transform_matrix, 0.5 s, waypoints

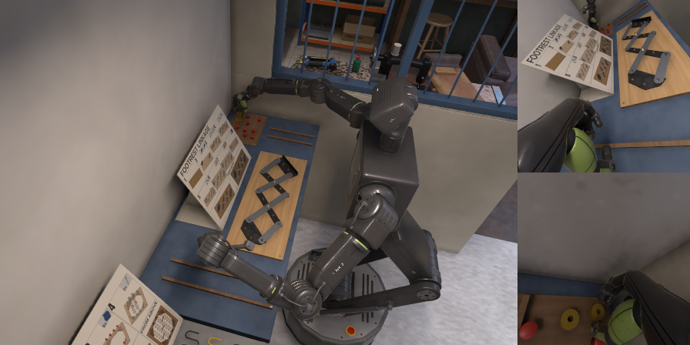R 640 -545 833, 0 0 -100, 85 -53 0, 33, tips 15 23 124, 23 71 125, 6 71 125, -10 40 66, -21 39 59. L 490 338 920, 0 0 -100, -38 93 0, 18, tips 17 -24 106, 17 -70 108, 6 -43 74, -10 -40 66, -21 -39 60. Base. Camera 270 936 1950, 12 -69 -71, -98 -21 4
right matrix: 0.531 0.847 -0.003 0.640 0.847 -0.531 0.000 -0.545 -0.001 -0.003 -1.000 0.833; gripper: 0.033; thumb: 0.015 0.023 0.124; index: 0.023 0.071 0.125; middle: 0.006 0.071 0.125; ring: -0.010 0.040 0.066; little: -0.021 0.039 0.059
left matrix: -0.927 -0.376 -0.005 0.490 -0.376 0.927 0.000 0.338 0.004 0.002 -1.000 0.920; gripper: 0.018; thumb: 0.017 -0.024 0.106; index: 0.017 -0.070 0.108; middle: 0.006 -0.043 0.074; ring: -0.010 -0.040 0.066; little: -0.021 -0.039 0.060
base: 0.000 0.000 0.000

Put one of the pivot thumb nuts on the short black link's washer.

right matrix: 0.532 0.847 -0.002 0.639 0.847 -0.532 0.000 -0.545 -0.001 -0.001 -1.000 0.824; thumb: 0.015 0.022 0.124; index: 0.023 0.070 0.125
left thumb: 0.016 -0.023 0.106; index: 0.017 -0.071 0.108; ring: -0.010 -0.040 0.065
